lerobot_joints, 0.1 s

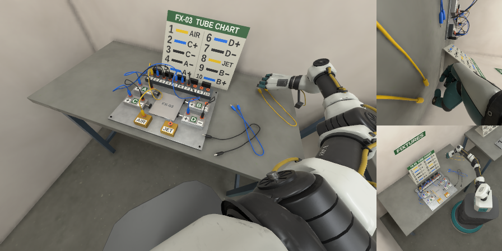R joints 18 80 50 134 -64 -139, 460 -714 44, 73 -31 -61, 39 92 0, 11, tips 17 29 107, 17 66 108, 6 43 74, -10 40 66, -21 39 59. Torso joints 208. Base. Head -27 48. Camera 141 -42 487, 46 -30 -84, -45 -89 7
{"j1.pos": 18.0, "j2.pos": 80.2, "j3.pos": 49.7, "j4.pos": 134.1, "j5.pos": -64.3, "j6.pos": -139.4, "grip.pos": 11, "thumb_x.pos": 17.4, "thumb_y.pos": 28.7, "thumb_z.pos": 106.6, "index_x.pos": 17.4, "index_y.pos": 65.9, "index_z.pos": 107.7, "middle_x.pos": 5.9, "middle_y.pos": 43.4, "middle_z.pos": 74.2, "ring_x.pos": -9.8, "ring_y.pos": 40.0, "ring_z.pos": 66.2, "little_x.pos": -20.9, "little_y.pos": 39.4, "little_z.pos": 59.5, "t1.pos": 207.6, "forward.pos": 0.0, "left.pos": 0.0, "turn_left.pos": 0.0, "pan.pos": -26.9, "tilt.pos": 48.0}

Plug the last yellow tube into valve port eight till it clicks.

{"j1.pos": 17.7, "j2.pos": 80.4, "j3.pos": 49.7, "j4.pos": 134.4, "j5.pos": -64.2, "j6.pos": -139.4, "grip.pos": 12, "thumb_x.pos": 17.3, "thumb_y.pos": 28.3, "thumb_z.pos": 106.6, "index_x.pos": 17.7, "index_y.pos": 65.4, "index_z.pos": 108.2, "middle_x.pos": 5.9, "middle_y.pos": 43.6, "middle_z.pos": 74.5, "ring_x.pos": -9.9, "ring_y.pos": 40.2, "ring_z.pos": 65.5, "little_x.pos": -21.5, "little_y.pos": 39.5, "little_z.pos": 58.9, "t1.pos": 207.6, "forward.pos": 0.0, "left.pos": 0.0, "turn_left.pos": 0.0, "pan.pos": -26.9, "tilt.pos": 48.0}
